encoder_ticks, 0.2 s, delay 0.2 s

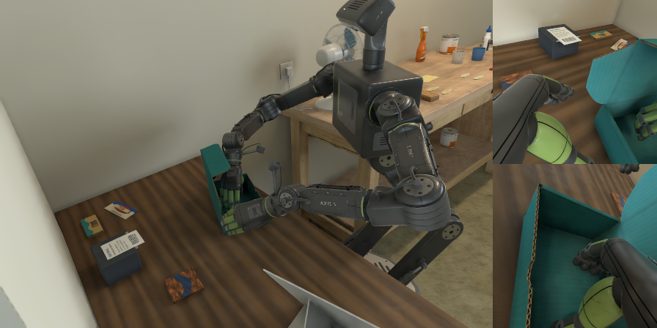R joints 60 27 -75 86 77 -54 -21, 489 -10 35, -1 -1 -100, 29 96 -2, 80, tips 15 -1 124, 21 94 125, 4 95 126, -13 95 122, -27 92 108. L joints 64 73 -85 116 54 -23 84, 484 203 134, 10 -69 -71, -99 -15 1, 96, tips 15 12 123, 21 -105 124, 4 -106 125, -12 -107 122, -28 -105 102. Torso joints 410. Base. Camera 520 1039 778, -6 -87 -49, -99 12 -10
2735,2354,1192,3027,2921,1428,1805,80,15,-1,124,21,94,125,4,95,126,-13,95,122,-27,92,108,2780,2876,1084,3362,2659,1789,3002,96,15,12,123,21,-105,124,4,-106,125,-12,-107,122,-28,-105,102,410,0,0,2048

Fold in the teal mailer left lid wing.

2734,2356,1192,3032,2916,1431,1809,80,15,-1,124,21,94,125,4,95,125,-13,95,122,-28,96,106,2800,2848,1075,3309,2720,1801,2951,96,15,13,123,21,-106,124,4,-106,126,-12,-107,122,-28,-105,102,409,0,0,2048
